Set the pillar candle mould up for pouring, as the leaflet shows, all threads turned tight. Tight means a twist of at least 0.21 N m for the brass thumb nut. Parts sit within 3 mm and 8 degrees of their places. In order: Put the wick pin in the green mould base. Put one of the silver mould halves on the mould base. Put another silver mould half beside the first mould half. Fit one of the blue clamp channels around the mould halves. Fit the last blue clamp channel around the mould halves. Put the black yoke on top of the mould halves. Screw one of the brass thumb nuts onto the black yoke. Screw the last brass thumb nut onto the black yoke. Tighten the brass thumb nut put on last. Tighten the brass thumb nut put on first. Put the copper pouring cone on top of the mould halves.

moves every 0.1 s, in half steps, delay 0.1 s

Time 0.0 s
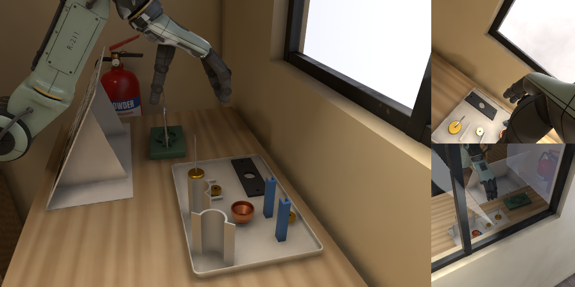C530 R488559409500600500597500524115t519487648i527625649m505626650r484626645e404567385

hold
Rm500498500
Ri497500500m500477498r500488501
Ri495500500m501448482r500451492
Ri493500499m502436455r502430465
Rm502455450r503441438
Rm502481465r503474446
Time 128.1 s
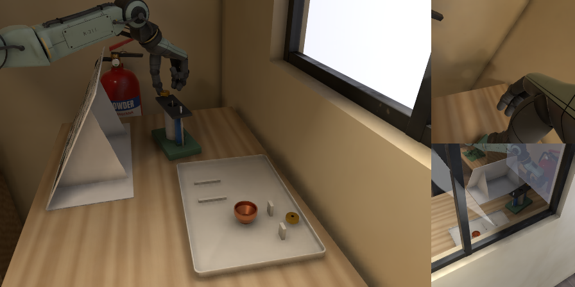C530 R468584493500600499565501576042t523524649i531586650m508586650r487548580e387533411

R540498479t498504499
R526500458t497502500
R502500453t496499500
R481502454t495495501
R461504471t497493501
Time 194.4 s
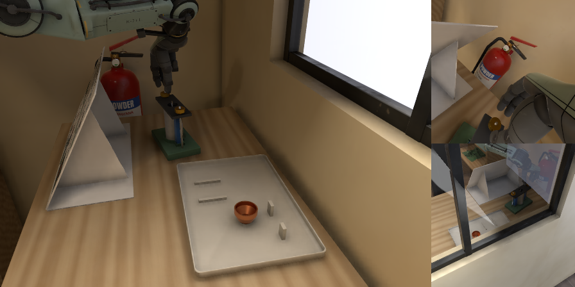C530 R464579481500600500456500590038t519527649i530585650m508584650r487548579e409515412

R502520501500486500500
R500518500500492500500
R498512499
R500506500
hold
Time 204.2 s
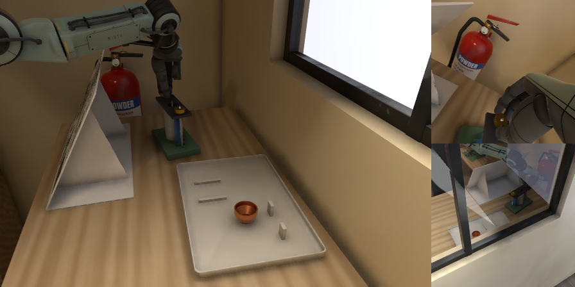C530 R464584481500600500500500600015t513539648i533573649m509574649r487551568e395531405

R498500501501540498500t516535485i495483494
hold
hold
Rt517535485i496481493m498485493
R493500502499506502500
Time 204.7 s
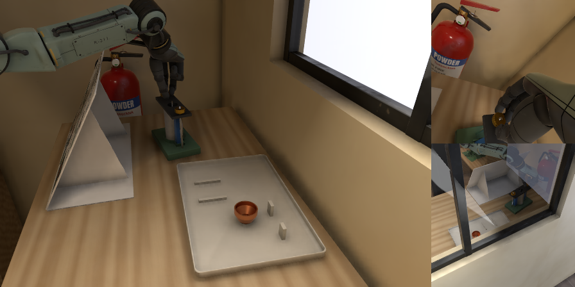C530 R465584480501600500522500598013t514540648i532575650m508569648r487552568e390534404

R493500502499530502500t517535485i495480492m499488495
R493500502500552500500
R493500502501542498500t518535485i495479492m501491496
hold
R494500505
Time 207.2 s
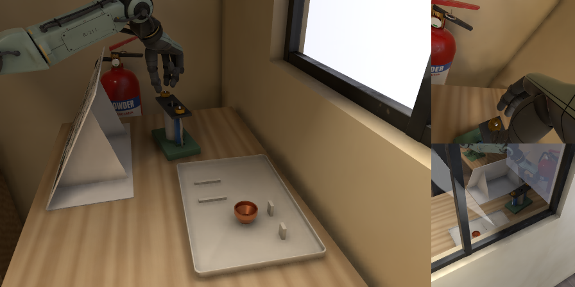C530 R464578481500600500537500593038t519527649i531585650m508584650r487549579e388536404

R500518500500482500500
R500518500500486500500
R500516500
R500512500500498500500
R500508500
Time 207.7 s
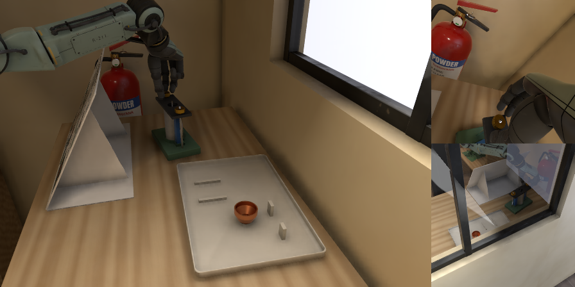C530 R464583481500600500525500597038t519527649i531585650m508584650r487549579e390535404

hold
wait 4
R499502498
hold
hold
R500502500t500501500i500499500m500499500
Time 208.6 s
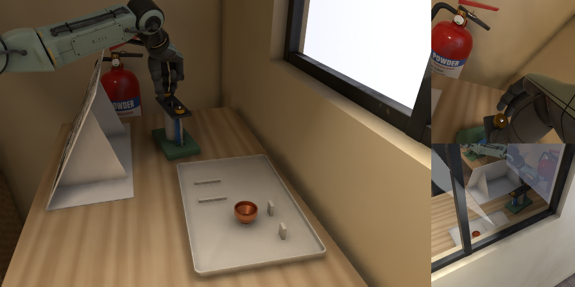C530 R464584481500600500524500597037t519528649i531585650m508584650r487549579e390535404

Rt500504500i500496500m500496500
Rt500505500i500495500m500495500
Rt500505500i500495500m500495500
Rt500505500i500495500m500495500
Rt500505500i500495500m500495500
Rt500505500i500495500m500495500
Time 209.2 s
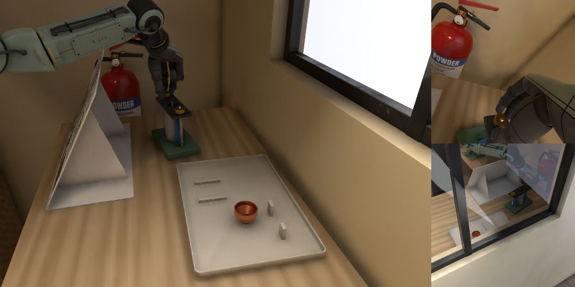C530 R464584481500600499524501597025t519533649i531577650m508577650r487549579e390535404

Rt500505500i500499500m501500500
Rt500506500i500501500
Rt501512497i499494498m500494498
Rt502525491i498486496m499487495r500500497
Rt504536484i497479493m499481491
R499504502500502500500r500500496
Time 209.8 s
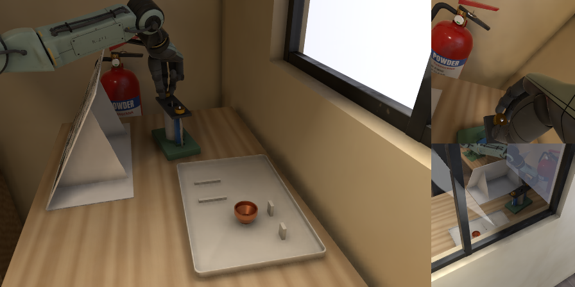C530 R464584481500600499524501597018t519537649i531575650m508574650r487549578e390535404

R500502500502518501500t504536485i497480493m499482492r500500497
R498502499502536501500r500500497
R498502499501546498500r500500497
R500502500499548498500
R500502500500534500500t509536485i496483493r500501497
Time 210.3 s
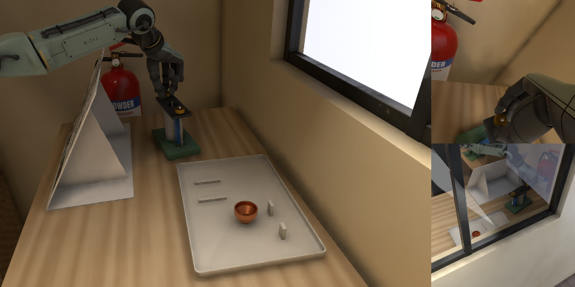C530 R464584481500600500550500587017t515538648i532573650m509575650r487549572e383539403

hold
Rt513536485i497484494m498480491r500501497
hold
R502502499498504499500t514536485r500501498
R502502499500522500500
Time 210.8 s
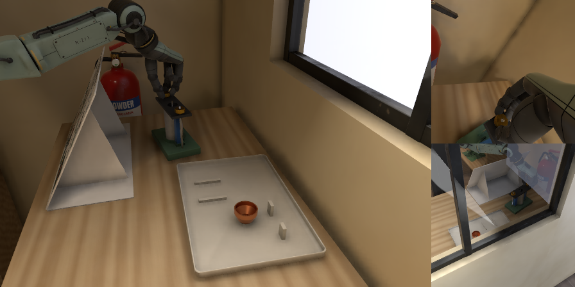C530 R464584481500600500559500581015t514539648i532572649m507574650r487550569e382539403

R500502500500544500500
R500502500500536500500
R500502500498516499500t515535485i495483493m501483492r500501499
hold
Rt517535485i495482493
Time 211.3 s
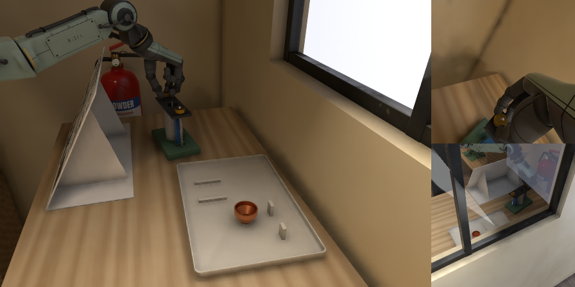C530 R464584481500600500575500566014t513539647i533572649m507573649r487552567e379541403

R500502500500502500500
R500502500500518500500
R500502500498538499500t518536485i494482493
R499502502498534499500
hold
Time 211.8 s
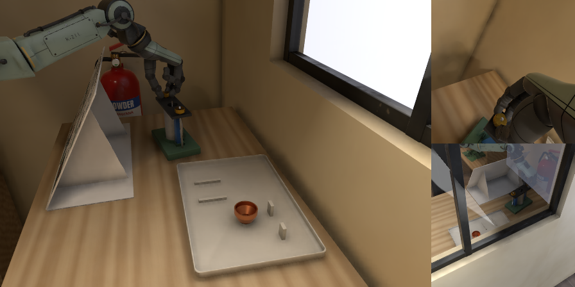C530 R464584481501600500585499553015t514539648i533573649m508573649r487552567e377541404

Rt519536484i495480492
R498502501
hold
R497502503499516502500
R497502503499532502500t518537484
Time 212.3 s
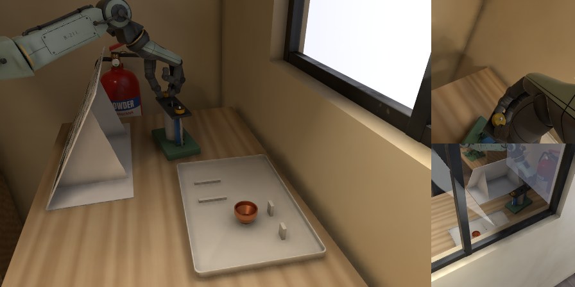C530 R464584480501600500587499549015t516538648i531574650m509571649r487552567e377541405

R496502505500526500500
Rt519537484m498488494
hold
R496502507i495477491m499491495
Rt515532487i496480493m500494497
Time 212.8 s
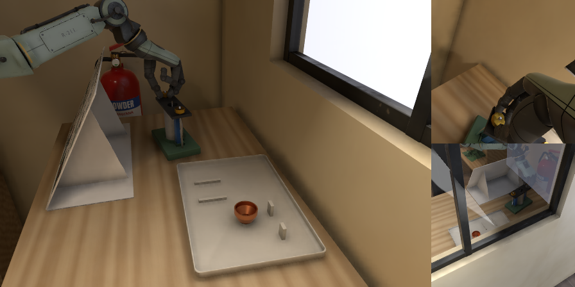C530 R464584480501600500593499536012t516539648i532575650m507566647r487552567e376541406

R496496507t508513497i498491498m500497499
R496488507t500499500i501500500m501500500
R498480508m500500499
R498472508t500499500i500500499m500500499
R496470507t501500500m500500499
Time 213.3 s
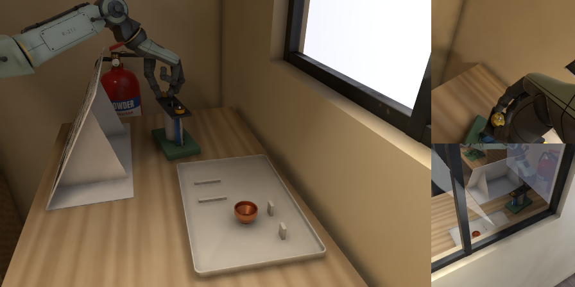C530 R464582480500600500593500536017t515537648i533576650m507569648r487552567e376540407

R497476503t501498500i499503500m500501499
R499484502t502494500i499506500m500508501r500498505
R502492501t502492500i499508500m501513502r500498506
Rt502492500i499507500m501513502r500499506
R500498500i499503500r500499507
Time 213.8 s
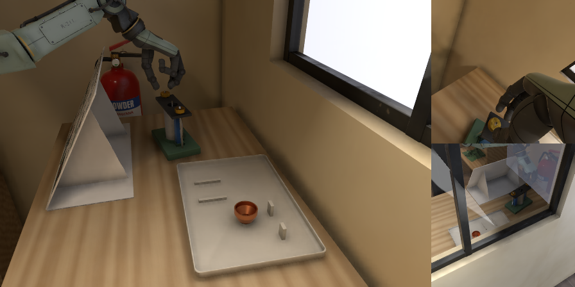C530 R464577481500600500593500536031t518531648i531583650m507579649r487550572e377540407

Rr500499506
Rt501500500r500499505
R501500496t501499500i500501500m500502500
R522500461500508500500t501496500i500504500m500505500
R547500416500516500500t500492500i500508500m500508500
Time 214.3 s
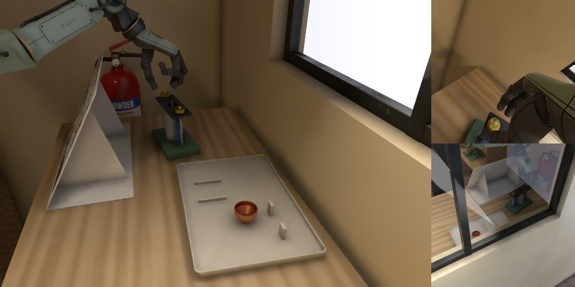C530 R464577480500600500594500535039t519527648i531586650m508585649r487549579e377540406

R560500393500520500500t500490500i500510500m500510500
R561500389500520500500
R561502389500520500500
R561500391498522499500
R561500391498522499500
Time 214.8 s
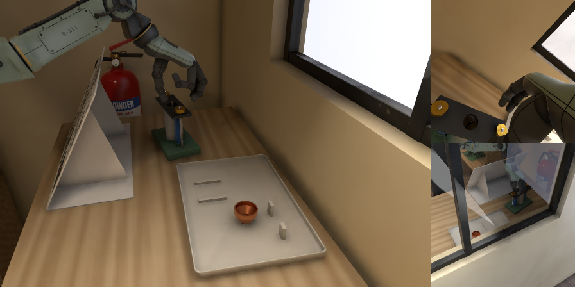C530 R481577450500600501599500517060t519517648i531596650m508596649r487549580e381542396

R561500391498520499500
R560508393498520499500
R559516395500522500500
R557528396500522500500
R556536398498520499500
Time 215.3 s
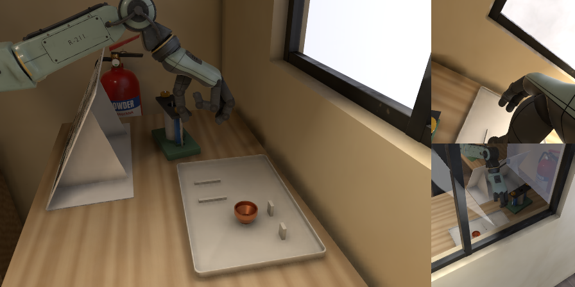C530 R497580419499600501600501496060t519517648i531596650m508596649r487549580e388540387

R556544400499520498500
R555550402499520498500
R551552407499520498500
R547550414499520498500
R541556429499518498500
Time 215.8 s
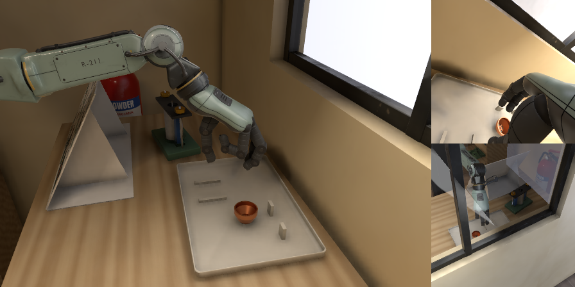C530 R512593392499600500597501477060t519517648i531596650m508596649r487549580e398536380

R532562445499516498500
R518550468499512498500
R507530492
R499514502
hold
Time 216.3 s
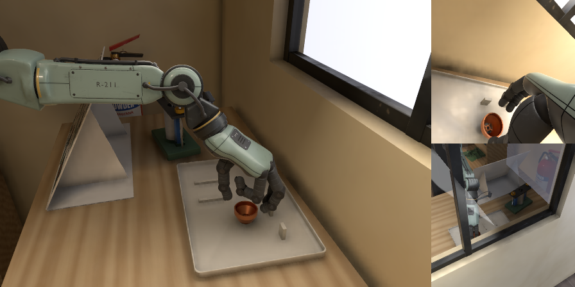C530 R517605381500600500594500467060t519517648i531596650m508596649r487549580e403532378

hold
hold
hold
hold
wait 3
R501508502
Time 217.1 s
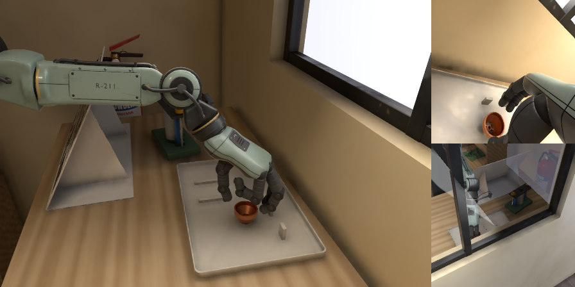C530 R517605382500600500594500467060t519517648i531596650m508596649r487549580e403532378

R503516503
R502522501
R500524500
R498522499
R500514500
